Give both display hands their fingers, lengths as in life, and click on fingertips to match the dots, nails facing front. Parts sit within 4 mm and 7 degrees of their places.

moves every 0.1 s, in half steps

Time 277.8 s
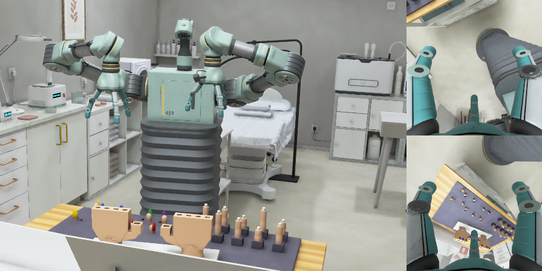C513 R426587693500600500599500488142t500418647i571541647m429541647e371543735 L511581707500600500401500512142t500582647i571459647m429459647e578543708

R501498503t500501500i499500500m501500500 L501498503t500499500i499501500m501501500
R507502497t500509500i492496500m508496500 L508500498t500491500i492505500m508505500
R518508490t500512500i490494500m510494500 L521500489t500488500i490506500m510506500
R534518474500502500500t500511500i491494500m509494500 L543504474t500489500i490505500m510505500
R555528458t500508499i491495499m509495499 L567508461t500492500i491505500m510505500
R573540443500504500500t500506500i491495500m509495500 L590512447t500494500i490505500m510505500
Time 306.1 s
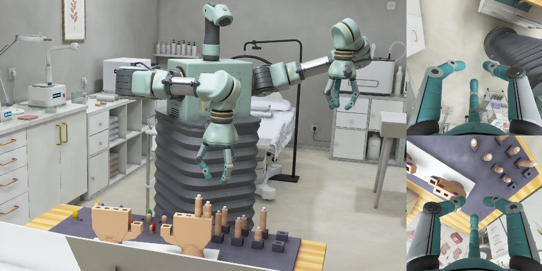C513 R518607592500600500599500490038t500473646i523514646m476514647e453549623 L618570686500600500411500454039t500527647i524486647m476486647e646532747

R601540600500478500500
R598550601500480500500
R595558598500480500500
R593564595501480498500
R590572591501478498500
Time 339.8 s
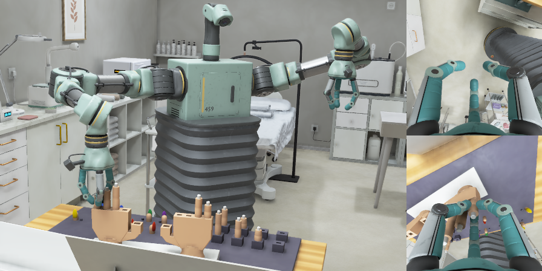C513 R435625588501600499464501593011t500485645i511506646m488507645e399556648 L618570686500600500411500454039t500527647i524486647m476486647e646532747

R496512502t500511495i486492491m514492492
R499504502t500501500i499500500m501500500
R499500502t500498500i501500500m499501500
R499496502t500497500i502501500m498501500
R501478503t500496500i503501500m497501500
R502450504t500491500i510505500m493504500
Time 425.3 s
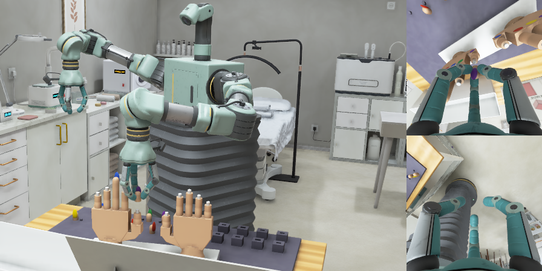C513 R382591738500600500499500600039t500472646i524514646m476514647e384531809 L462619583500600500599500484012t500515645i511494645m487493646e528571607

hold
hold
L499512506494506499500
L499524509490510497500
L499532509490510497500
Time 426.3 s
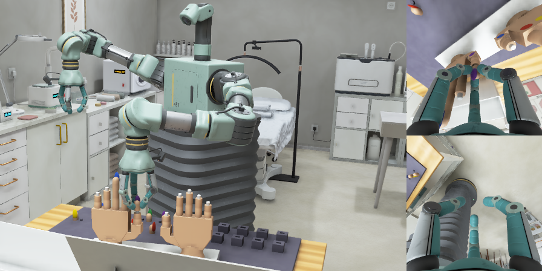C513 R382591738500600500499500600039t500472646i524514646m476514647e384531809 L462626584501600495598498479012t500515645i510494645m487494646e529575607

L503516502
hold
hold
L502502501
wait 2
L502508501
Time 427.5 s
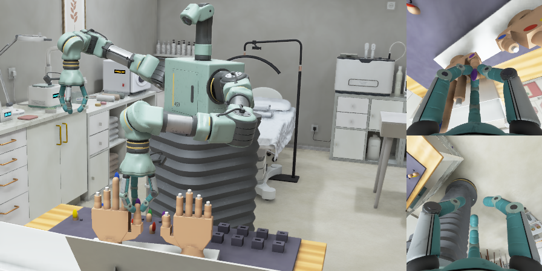C513 R382591739500600499499501600039t500472646i524514646m476514647e384531809 L462628584500600494598499479012t500515645i510494645m487494645e529577607

hold
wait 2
L503514499t500489495i487508492m515508492
L502504501t500500501i499500500m501500500
L502498501t500501500i501499500m499499500
L502490501t500502500i502499500m498499500
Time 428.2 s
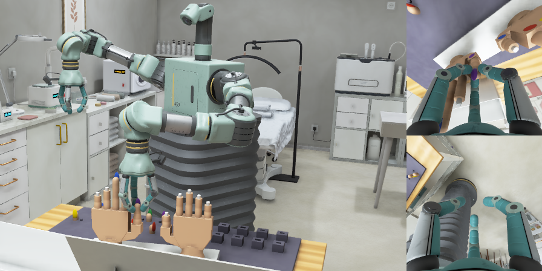C513 R381591738500600500499500600039t500472646i524514646m476514647e384532809 L462628584501600494598498479015t500517646i511493645m486493645e528576607

L502466501t500503499i503498500m497498500
L502436504503500502500t500508500i510494500m493495500
L500398507503500502500t500511501i511494501m492494501
L498372515504500500500t500507501
Re498500496 L489360526504500500500t500502501e474410496
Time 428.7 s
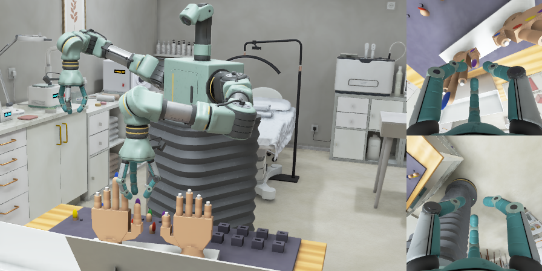C513 R382591738500600500499500600039t500472646i524514646m476514647e384531809 L461615585500600496598499479036t500528646i522487646m478487646e528569606

L478360541504502500500e467406501
L463384566504506500500e462412505
L449416590504514500500
L439466610504528500500
L435510617503542499500t500501500
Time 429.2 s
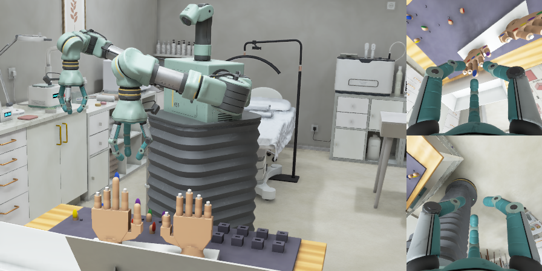C513 R382591738500600500499500600039t500472646i524514646m476514647e384532809 L454594598500600499596500473038t500527647i524487646m477487646e521554607

L436550615503552499500
L436572611500558500500
L440586604502560501500
L445594600500560500500
L448600595502560501500
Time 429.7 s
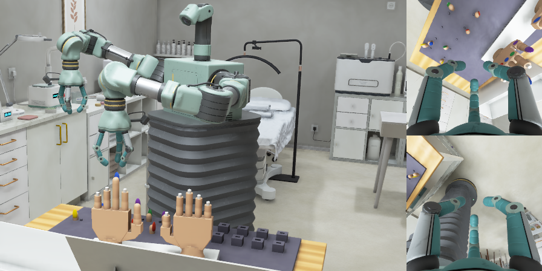C513 R381591738500600500499500600039t500472646i524514646m476514647e384532809 L441608620500600500579500438039t500528647i524487646m477487646e509562609

L450604591500560500500
L453608586502560501500
L454612585500560500500
L457614579502558501500
L459614576501554503500
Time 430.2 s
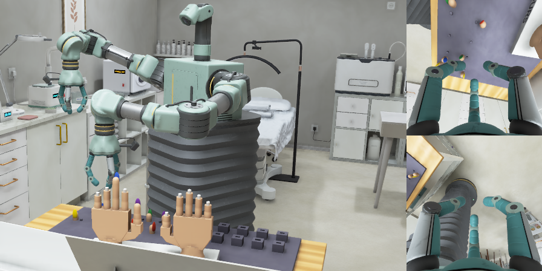C513 R381591738500600500499500600039t500472646i524514646m476514647e384532809 L431630637501600500547499412039t500528647i524487646m477487646e497575614

L467606564501542503500
L474594552499528502500
L485572533500516500500
L493550516
L499528506
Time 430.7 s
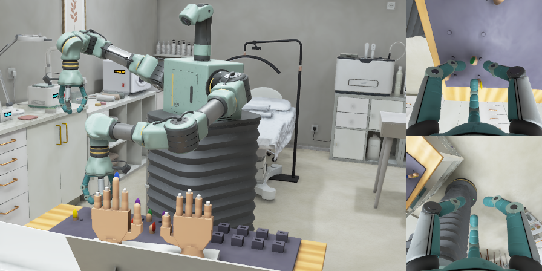C513 R381591738500600500499500600039t500472646i524514646m476514647e384532809 L425648647501600500527500404039t500528647i524487646m477487646e490586620

hold
L504502500
L504498500
hold
hold
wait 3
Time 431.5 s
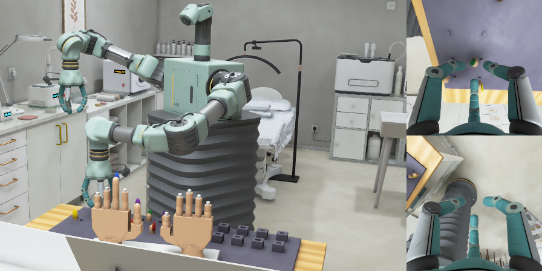C513 R381591738500600500499500600039t500472646i524514646m476514647e384532809 L425650647501600500527500404039t500528647i524487646m476487646e490587620

L504498498
hold
hold
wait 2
L504512500499496502500t500495500i496502500m504502500
L504528500499494502500
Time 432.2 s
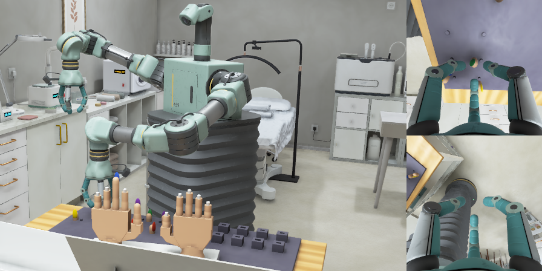C513 R381591738500600500499500600039t500472646i524514646m476514647e384532809 L425650647500600500528500404037t500527647i523487646m477487646e490587620

L504542500500490500500t500495500
L501544498500492500500t500495500i496502500m504502500
L503538499500494500500t500495500i496502500m504502500
L503526499t500495500i496502500m504502500
L503514499t500495500i496502500m504502500
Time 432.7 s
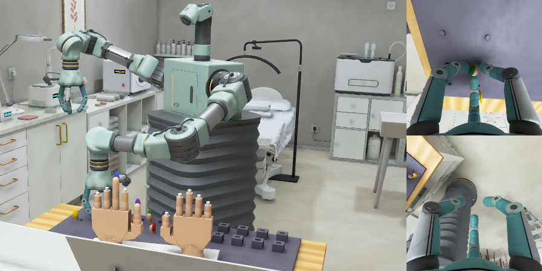C513 R381591738500600500499500600039t500472646i524514646m476514647e384532809 L425659647500600500532500405023t500518647i517490646m483490646e491592622

Lt500495500i496502500m504502500
Lt500495500i496502500m504502500
Lt500500499i496503500m504503500
L502498501t500494497i494504497m506504497
L502496501t500486493i484509490m516510490
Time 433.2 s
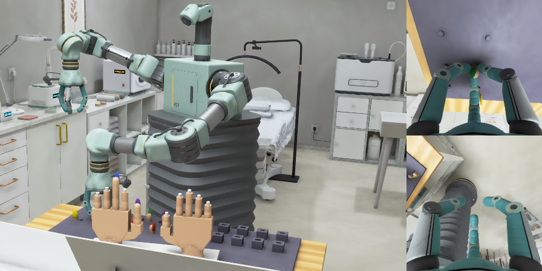C513 R382591738500600500499500600039t500472646i524514646m476514647e384532809 L425660647500600500532500405016t500516647i514492647m486492647e491593622

L503482499t500482490i480511486m520511486
L505460496500498500500t500481490i480511487m521511486
L511428481500490500500t500480489i478512485m523512484
L519402465500482500500t500484492i482510489m519511488
L528384445500468500500
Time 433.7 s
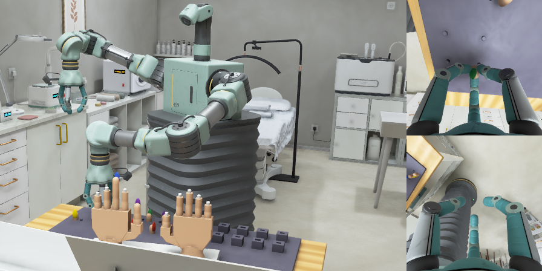C513 R381591738500600500499500600039t500472646i524514646m476514647e384532809 L426651644500600500536500407013t500514646i513493646m487492646e492588620

L536378431500458500500
L542382422500450500500
L543384416502448501500
L543388412500446500500
L545390408500446500500
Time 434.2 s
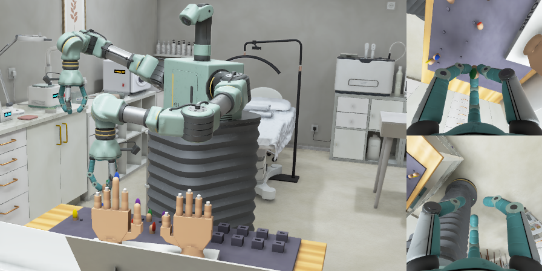C513 R382591738500600500499500600039t500472646i524514646m476514647e384532809 L433628629500600500564500423013t500514646i513493646m487493646e502574612

L546394407500446500500
L547398405500446500500
L549400401500446500500
L551404398500446500500
L553410395500446500500
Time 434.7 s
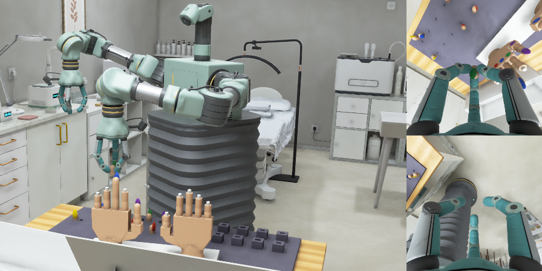C513 R382591738500600500499500600039t500472646i524514646m476514647e384532809 L442607609500600500588500452013t500514646i513493646m487493646e512561608

L555420393500448500500
L555440393500454500500
L551464398498462499500
L540504421498474499500
L526536448498484499500
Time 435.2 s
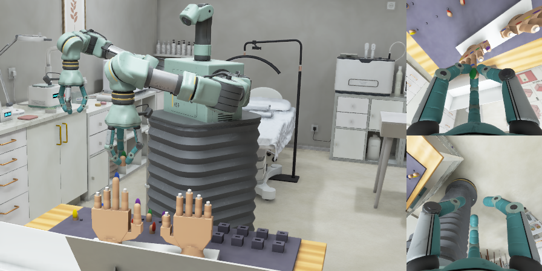C513 R382591738500600500499500600039t500472646i524514646m476514647e384532809 L452597588500600500598500481013t500514646i513493646m487493646e519554607

L514552476
L508546491
L503526499
Li482509489
hold
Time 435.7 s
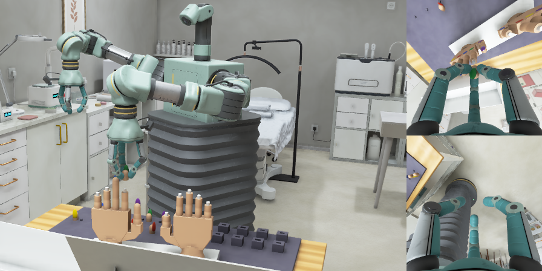C513 R382591738500600500499500600039t500472646i524514646m476514647e384532809 L454605584500600500599500485013t500514646i513493646m487493646e520559607

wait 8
L500498504
hold
hold
hold
hold
L501510505497500498500
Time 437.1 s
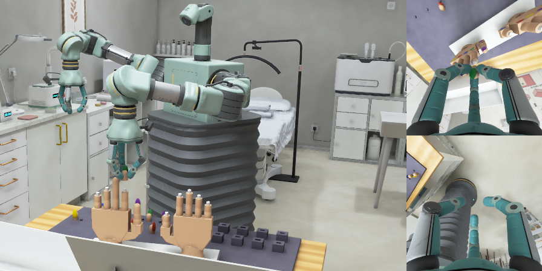C513 R382591738500600500499500600039t500472646i524514646m476514647e384532809 L454605585500600500599500484013t500514646i513493646m487493646e520559607

L501524505495500497500
L501532505
L501528505497500498500
L502522504
L502518504m519512487
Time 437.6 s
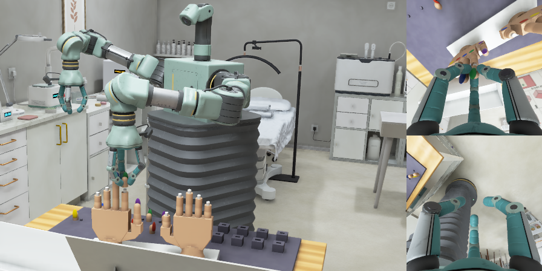C513 R382591738500600500499500600039t500472646i524514646m476514647e384532809 L453610585502600497599498484013t500514646i513493646m487493646e520562607

L503520502
L503520502
L503516502t500483491i480509488m521512486
L502514501t500481489i478511485m523514483
L502508501500500500500t500479488i476512483m526515481
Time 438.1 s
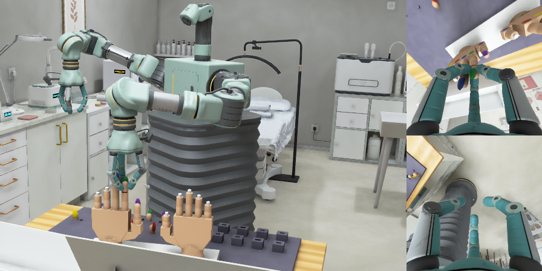C513 R382591738500600500499500600039t500472646i524514646m476514647e384532809 L454613585502600497599498485013t500514646i512493645m487493646e520563607

Lt500478487i475513482m527516480
hold
hold
L502510501
L502518501
L502524501
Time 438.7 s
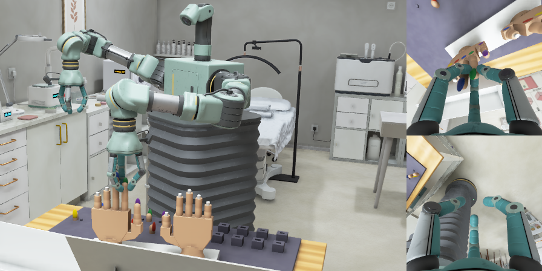C513 R382591738500600500499500600039t500472646i524514646m476514647e384532809 L454614585502600497599498485012t500513646i512493645m487493646e520564607

L504528500
L503528499
L503528499i475515482m526515481
hold
hold
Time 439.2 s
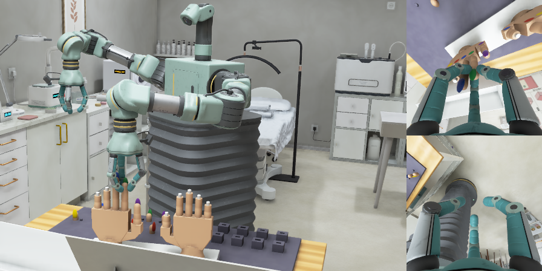C513 R382591739500600500499500600039t500472646i524514646m476514647e384532809 L454614585501600496599499485012t500513645i512493645m487493645e520565607

hold
L502514501t500483491i481511487m521512487
L501504503t500494498i493504497m508504497
L501498503t500501500i501500500m499500500
L502492504t500502500i501499500m499499500
L502470504t500503500i502499500m498499500
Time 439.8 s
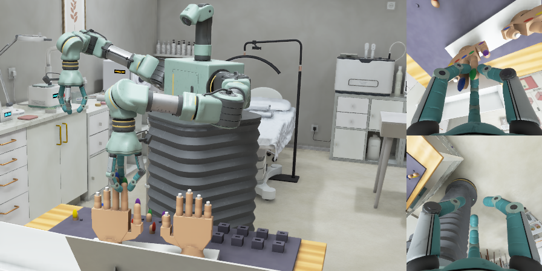C513 R381591738500600500499500600039t500472646i524514646m476514647e384532809 L453614585502600497599498484016t500516646i514492645m485492646e520564607

L503442507502502501500t500504500i503498500m497498500
L493408516t500511500i509494500m491494500
L482392534503506502500i508495501m492495500
L458406559503508502500m494496501
L440436581503512502500i503498501
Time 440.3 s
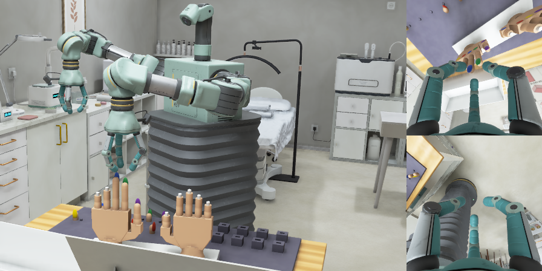C513 R382591738500600500499500600039t500472646i524514646m476514647e384532809 L451599589501600498598499482037t500527646i522487646m477487646e517555607

L426478598503514502500
L421512605502514501500e423524517
L423538606502514501500e424540518
L425554602502514501500e422550521
L430564598502514501500
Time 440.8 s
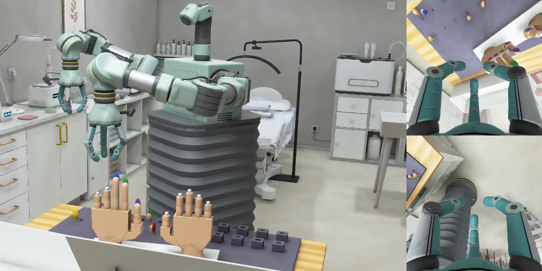C513 R381591738500600500499500600039t500472646i524514646m476514647e384531809 L435600609500600499596500473039t500527646i523486646m476486647e504557611

L431572596502514501500
L433580593500514500500
L434582591500514500500
L437586586500514500500
L438590584502514501500
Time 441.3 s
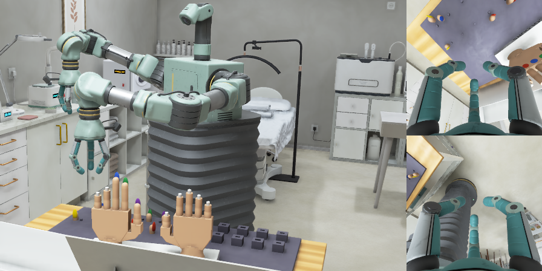C513 R381591738500600500499500600039t500472646i524514646m476514647e384531809 L421616628501600500593499463039t500527646i523486646m476486647e490569617

L440594581501514503500
L444596578501514503500e437560551
L447600573499514502500e440554553
L453600567500512500500
L461596554
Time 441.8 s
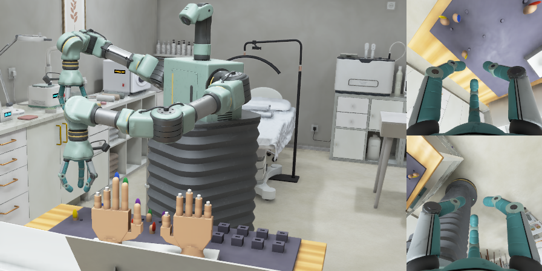C513 R381591738500600500499500600039t500472646i524514646m476514647e384531809 L409636643500600500589500454039t500527646i523486646m476486647e478580627

L472584539500504500500
L486564524499502502500
L496544511
L502524504
hold
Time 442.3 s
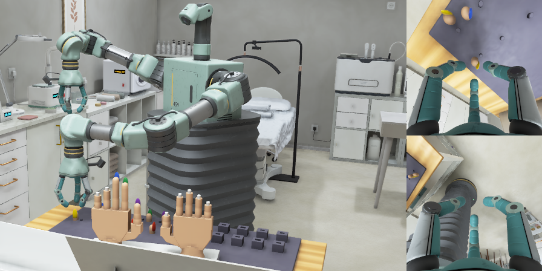C513 R381591738500600500499500600039t500472646i524514646m476514647e384531809 L405650648500600500588500453039t500527646i523486646m476486647e474588633

hold
hold
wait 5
L504498498
hold
L505498496
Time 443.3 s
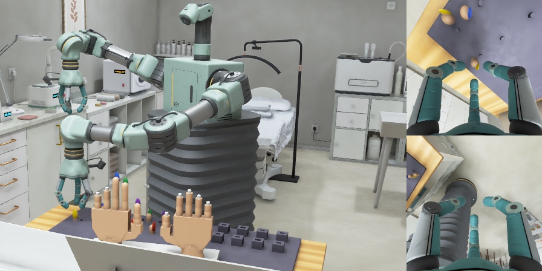C513 R381591738500600500499500600039t500472646i524514646m476514647e384531809 L405650648500600500588500453039t500527646i523486646m476486647e474589633

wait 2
L504496500
hold
L503498502t500497500i497502500m504502500
L503512499500502500500i496502500
L503528499t500496501i496502500m504503500
